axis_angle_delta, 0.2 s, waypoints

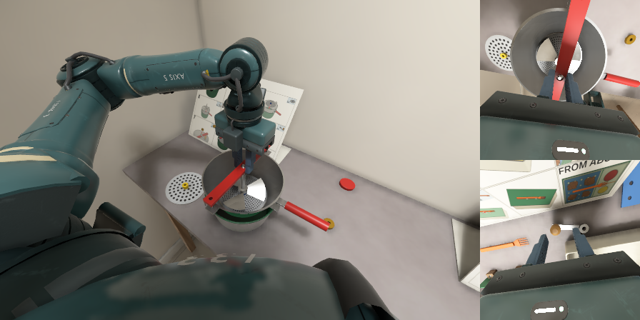R 316 -649 77, 15 -3 -99, -15 -99 1, 48. L 348 159 190, -1 -1 -100, -15 -99 2, 21. Base. Camera 101 38 478, 63 33 -70, 47 -88 0

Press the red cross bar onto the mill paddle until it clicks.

right position: 0.0 0.0 0.0
left position: 0.0 0.0 -0.8; gripper: 0.0
base: 0.0 0.0 0.0
